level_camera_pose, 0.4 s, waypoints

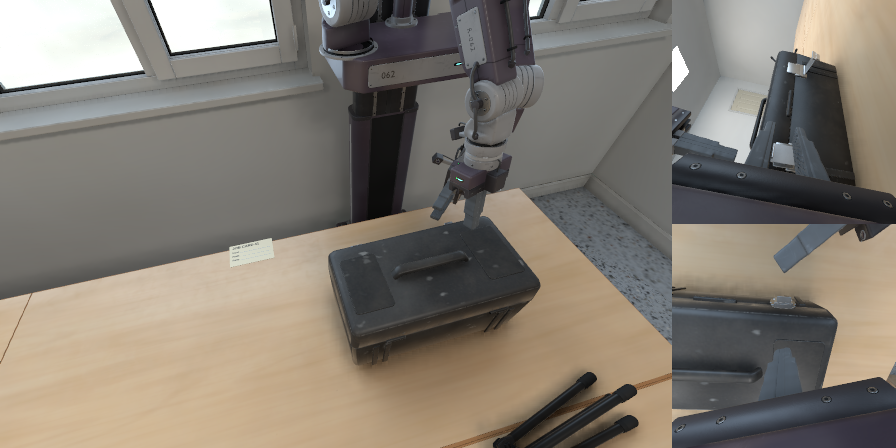R 269 513 456, 9 98 -15, 85 0 53, 0. L 236 592 568, -57 5 -82, 3 100 4, 26. Camera 736, -3 74 67, 100 4 0
R567628364509598485585500553000 L559648392443505418503600504026

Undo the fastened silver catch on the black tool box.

R568628364
